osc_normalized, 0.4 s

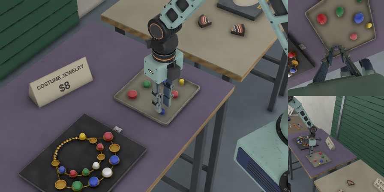R 388 189 50, 0 0 -100, 17 -99 0, 26. Base. Camera -402 746 1041, 60 -38 -71, -53 -85 0

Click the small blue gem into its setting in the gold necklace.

[0.007, 0.000, -0.112, 0.000, 0.000, 0.000, 0.63, 0.000, 0.000, 0.000]
